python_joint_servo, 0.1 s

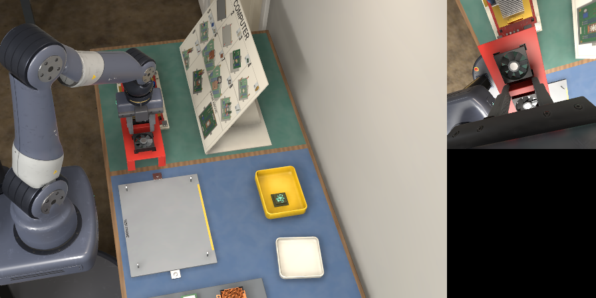R joints -38 16 109 0 54 -52, 320 200 953, 0 -1 -100, 100 0 0, 43. Torso joints 484. Base. Camera 236 -845 2269, 17 57 -80, 98 -21 6
arm.servo_j([-0.658, 0.285, 1.911, -0.008, 0.950, -0.904])
arm.gripper.move(0.043)
torso.move(0.484)
base.move(0.000, 0.000, 0.000)

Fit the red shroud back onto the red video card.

arm.servo_j([-0.756, 0.375, 1.792, -0.001, 0.976, -0.810])
arm.gripper.move(0.030)
